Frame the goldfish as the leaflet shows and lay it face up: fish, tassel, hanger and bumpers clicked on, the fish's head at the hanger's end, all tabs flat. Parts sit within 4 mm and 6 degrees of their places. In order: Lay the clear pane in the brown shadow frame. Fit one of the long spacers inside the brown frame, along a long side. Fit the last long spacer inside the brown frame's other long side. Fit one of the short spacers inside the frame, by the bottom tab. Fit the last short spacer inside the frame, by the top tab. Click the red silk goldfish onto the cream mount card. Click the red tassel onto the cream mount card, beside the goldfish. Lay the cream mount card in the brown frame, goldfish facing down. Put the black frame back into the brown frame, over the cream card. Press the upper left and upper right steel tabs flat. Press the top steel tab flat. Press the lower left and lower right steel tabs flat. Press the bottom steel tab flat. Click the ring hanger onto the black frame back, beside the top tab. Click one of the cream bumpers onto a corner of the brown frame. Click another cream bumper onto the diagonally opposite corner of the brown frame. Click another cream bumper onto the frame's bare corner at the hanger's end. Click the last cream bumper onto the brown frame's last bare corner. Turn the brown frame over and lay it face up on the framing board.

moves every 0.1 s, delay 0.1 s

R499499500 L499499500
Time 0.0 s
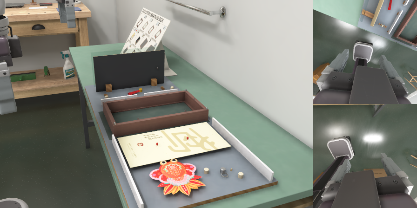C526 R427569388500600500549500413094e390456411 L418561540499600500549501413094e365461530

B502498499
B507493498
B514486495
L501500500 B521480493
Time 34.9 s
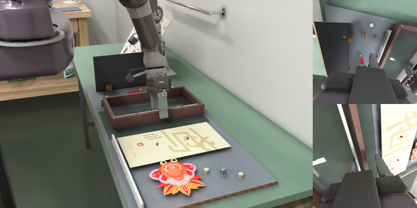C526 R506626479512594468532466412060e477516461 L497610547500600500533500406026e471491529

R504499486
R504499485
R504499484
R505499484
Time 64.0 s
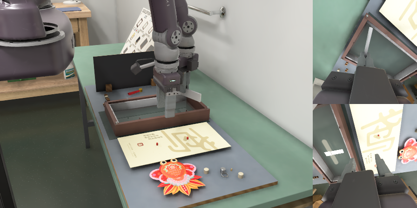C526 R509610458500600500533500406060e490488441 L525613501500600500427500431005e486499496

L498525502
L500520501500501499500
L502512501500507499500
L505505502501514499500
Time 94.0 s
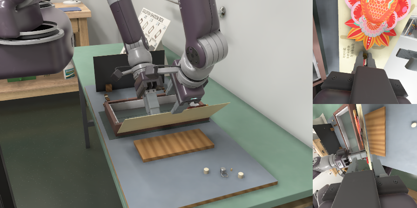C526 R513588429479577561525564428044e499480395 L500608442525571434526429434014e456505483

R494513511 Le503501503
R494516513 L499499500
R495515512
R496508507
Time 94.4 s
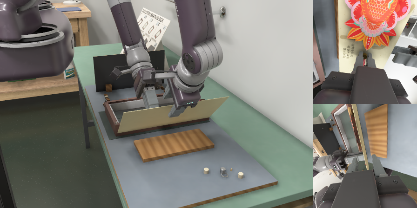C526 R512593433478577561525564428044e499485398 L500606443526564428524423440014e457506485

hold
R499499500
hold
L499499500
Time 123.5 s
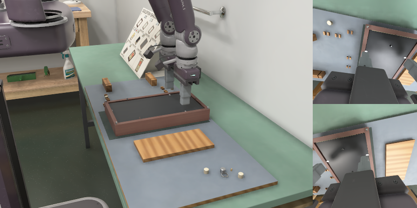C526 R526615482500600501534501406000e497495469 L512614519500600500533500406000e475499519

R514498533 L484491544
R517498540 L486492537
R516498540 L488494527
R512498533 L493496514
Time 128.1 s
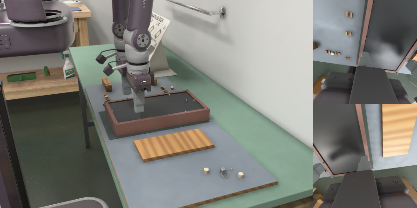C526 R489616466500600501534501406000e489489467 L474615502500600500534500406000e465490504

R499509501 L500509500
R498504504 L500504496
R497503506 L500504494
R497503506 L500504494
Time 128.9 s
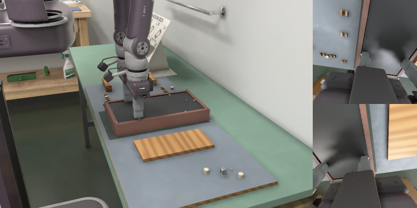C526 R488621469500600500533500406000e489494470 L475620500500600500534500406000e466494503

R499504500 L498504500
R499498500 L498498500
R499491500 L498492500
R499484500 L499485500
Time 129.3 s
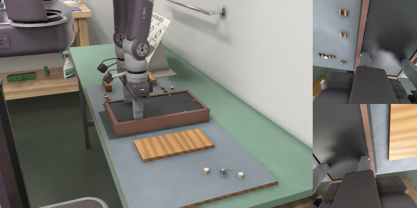C526 R487621469500600501533501406000e489493470 L475621500500600500534500406000e466494502

R501481497500502500500 L499481500
R514487485499514500500 L499487500
R527494472499527500500 L498495498
R534498466500534500500 L492499484
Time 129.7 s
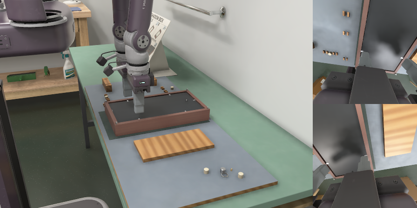C526 R490615466500600500525500403000e489488466 L475615500500600500534500406000e465489503

R535498464500535500500 L485498470
R535497464500535500500 L480497464500500500500
R534497465500534499500 L480497464
R535497465500535499500e509503467 L483498470
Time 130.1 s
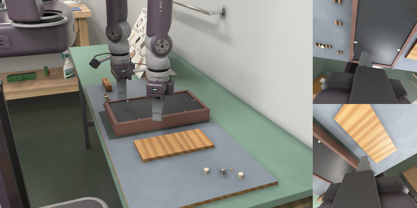C526 R505614451499600500475500403000e496488450 L470615490500600500534500406000e461489494

R535498464500535500500e509505468 L488498477
R535498464499535500500 L494498487
R535498465499535500500
R535498464499535500500
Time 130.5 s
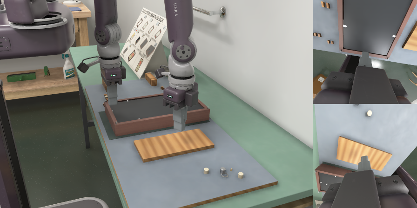C526 R520614435500600501431500428000e500489436 L464614480500600500534500406000e457488485

R535498464499534499500
R535499465499534499500
R534502466499533499500
R526508473499525499500
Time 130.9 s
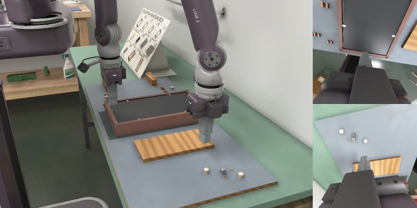C526 R537613418500600501403500478000e503497423 L465614480500600500534500406000e457488485

R517512483499516499500
R508508492
R502502498500502499500 L498500501
hold
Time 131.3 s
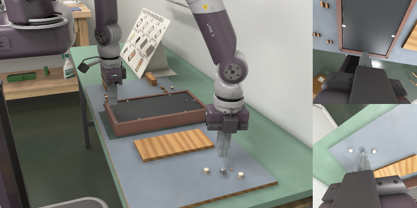C526 R544617411500600500400500497000e505502420 L465614480500600500534500406000e457488485

hold
hold
hold
R500499501
R500499502
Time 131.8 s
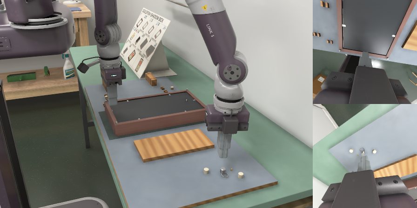C526 R544617411500600500400500498000e505502420 L465614480500600500534500406000e457488485

hold
hold
hold
L499507502
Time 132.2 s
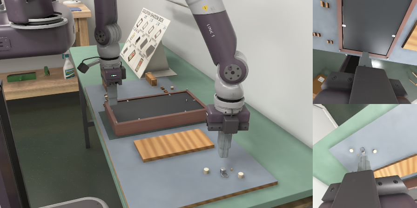C526 R544617411500600500400500498000e505503420 L465614480500600500534500406000e457488485

L500515504
L500514503
L501509502
L502504502
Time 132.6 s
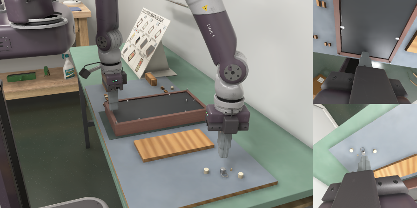C526 R544617411500600500400500498000e505502420 L465619480500600500534500406000e458493485

L503504503
L504504503
L504503503
L502504502
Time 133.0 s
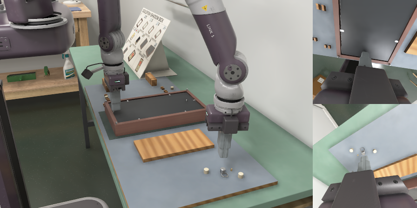C526 R544618411500600500400500498000e505503420 L467620481500600500534500406000e459494486

L500504501
L498505501
L498504500
L498499500
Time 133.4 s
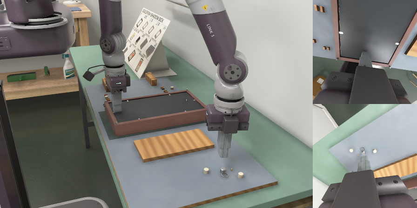C526 R544617412500600500400500498000e505502420 L468621481500600500534500406000e460495486

L498493500
L498485500
L499481501
L499487501
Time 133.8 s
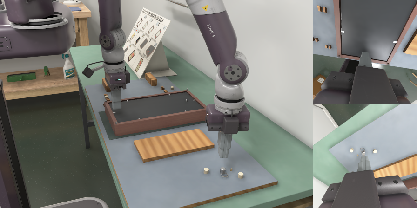C526 R544617411500600500400500498000e505503420 L467617481500600500534500406000e459492487

L499495501
hold
hold
R502499502500500500524
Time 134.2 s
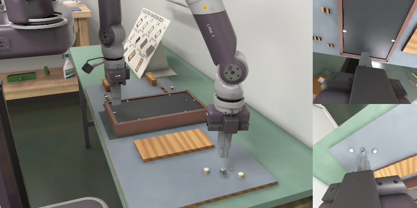C526 R544617411500600500400500498000e505503420 L468615481500600500534500406000e458489487

R505500504
R504500504
hold
hold
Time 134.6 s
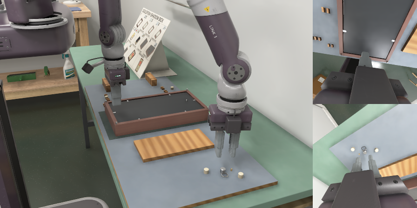C526 R546618413500600500400500498024e505504421 L468615481500600500534500406000e458489487

hold
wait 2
R499511499499498500495
R498522498499496500500
R498525499500496500500
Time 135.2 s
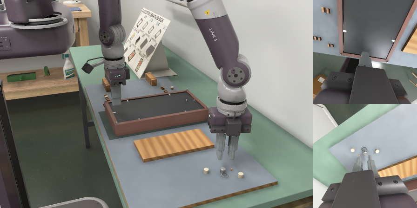C526 R546623412500600500400500495019e506508421 L467615481500600500534500406000e459489487

R498521500
R498515500
R499509501
R499504501
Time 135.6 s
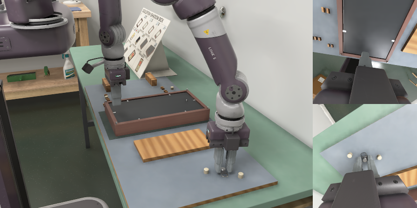C526 R545630412500600500400500493019e506515420 L468615481500600500534500406000e459489487

hold
R499499500
R499499500500500500481
hold
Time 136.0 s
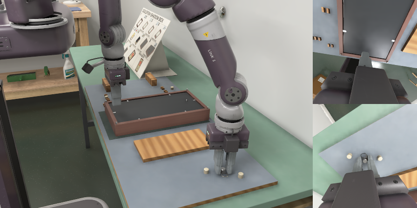C526 R545631412500600500400500493014e506516420 L468615481500600500534500406000e459489487

hold
hold
R500498501
R500491501
R499485500
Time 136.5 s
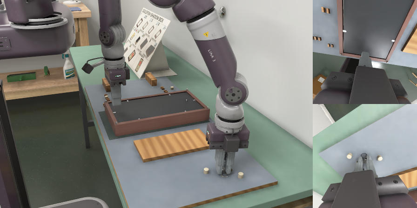C526 R546629412500600500400500493013e506515421 L468615481500600500534500406000e459489487

R498488500
hold
hold
hold
R495495523500487499500 L512497520
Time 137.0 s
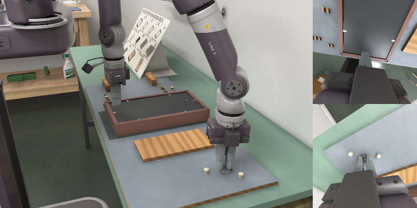C526 R546627412500600500400500493013e506512420 L467615481500600500534500406000e459489487

R490491546500474499500 L525496540
R488489557500469500500 L531495550
R488490557500469501500 L531496550
R488491555500469501500 L530495548
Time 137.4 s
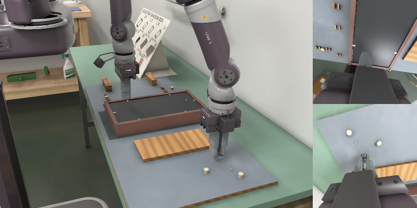C526 R543623430501600500409501458013e506505435 L478614497500600500534500406000e467488504

R488491554501468500500 L529495547
R488490554501468500500 L530495547
R488490555501468501500 L530496548
R489490556501468501500 L530495549
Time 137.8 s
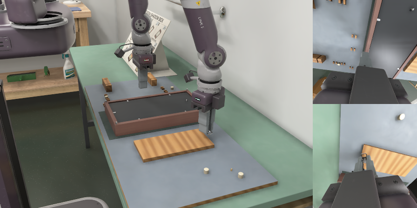C526 R539620451501600500433500426013e504502447 L490612514499600499534499406000e470489517

R488491556501468500500 L529495548
R488491555500469500500 L524496540
R488491555500469500500 L518497529
R489490555501468501500 L510498516
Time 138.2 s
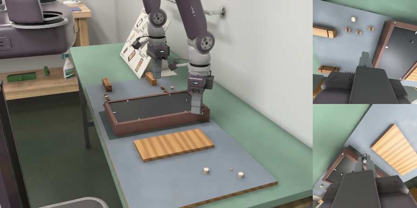C526 R534616477500600499480499402013e499499466 L503611535499600499534499406000e473491533

R490491553501469501500
R491492544501474500500
R492494533501481500500
R496496518501489500500
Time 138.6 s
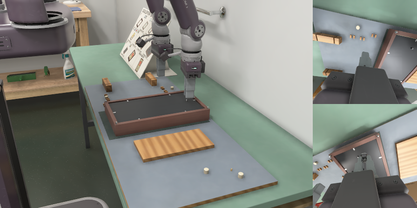C526 R530613496500600500517500401013e495500475 L505611537500600499534500406000e473492533

R498499506
hold
hold
L499499500
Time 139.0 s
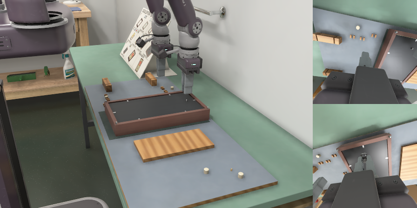C526 R529613501500600500527500404013e493500478 L505611537500600500534500406000e473492533

hold
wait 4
R499499498
hold
hold
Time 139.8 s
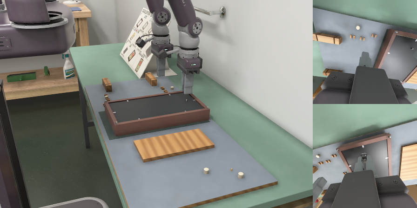C526 R529613501500600500527500404013e493500477 L505610537500600500534500406000e473492533

hold
R500508499500498499500
R501516498501497499500
R501514498501498499500
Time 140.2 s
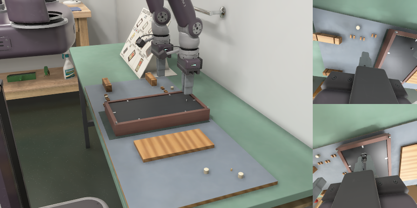C526 R529615500500600500529500404013e494503477 L505610537500600500534500406000e473492533

R500507499
R499505500
R499506500
R499508500
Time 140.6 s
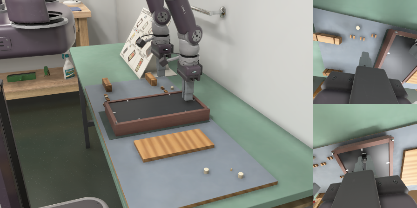C526 R530619500501600501529501404013e494506477 L505610537500600500534500406000e473492533

R499509499
R500505499
R499503499
R499501499
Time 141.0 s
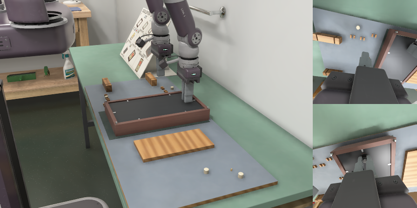C526 R530621500501600501529501404013e495507478 L505610537500600500534500406000e473492533

R499498499
R499497499
R499496499
R499494499
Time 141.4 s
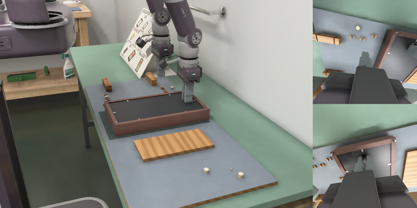C526 R530621500501600501529501404013e494507477 L505611537500600500534500406000e473492533

R499493499
hold
hold
hold
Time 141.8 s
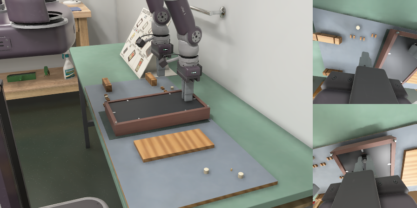C526 R530619500501600501529501404013e494505477 L505610537500600500534500406000e473492533

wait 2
R499500500
R499503500
R499504500
R499503499500500500514
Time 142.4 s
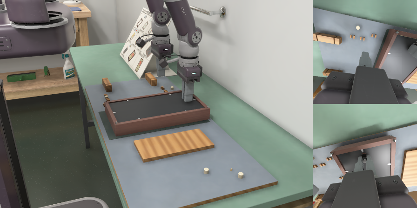C526 R530621500501600501529501404013e495507478 L505610537500600500534500406000e473492533

R499502499500500499509
hold
hold
hold
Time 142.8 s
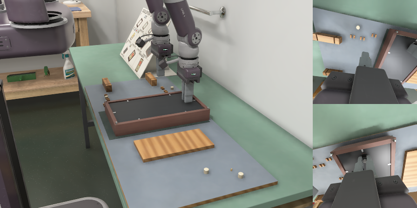C526 R530621500501600501529500404013e494507478 L505610537500600500534500406000e473492533

hold
hold
R499498500
R499496500
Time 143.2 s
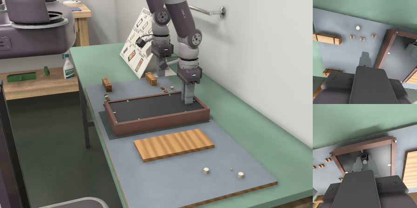C526 R530622500501600501529500404022e494507478 L505611537500600500534500406000e473492533

R499487500
R499479499
R499484499
R498494499
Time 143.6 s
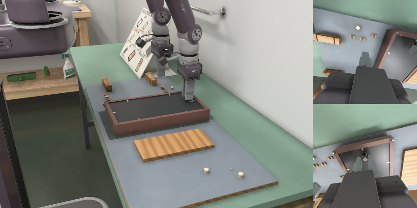C526 R530617500502600501529500404022e494503477 L505611537500600500534500406000e473492533

hold
hold
R500499500
hold
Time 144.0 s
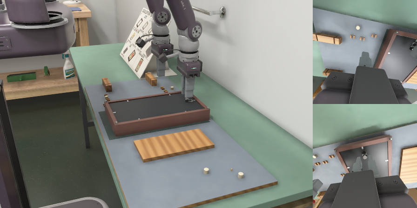C526 R530615500501600501529500404022e494502477 L505611537500600500534500406000e473492533

hold
hold
L509504511500501500524
L519510522
L522513527500500500500
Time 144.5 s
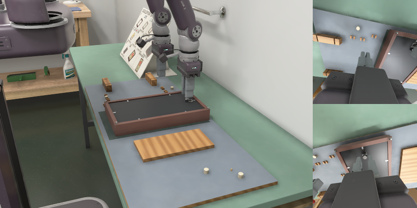C526 R530615500502600501529500404022e494502477 L506611539500600500534500406019e473493535

L521512527
L517509522
L513507516
L507503508
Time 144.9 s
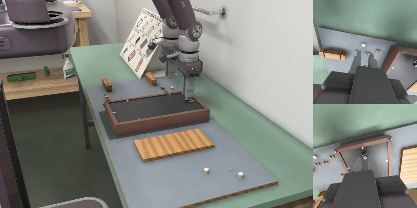C526 R530615500501600501529500404022e494502477 L516616550499600499534500406024e475503541

hold
L499499500
hold
hold
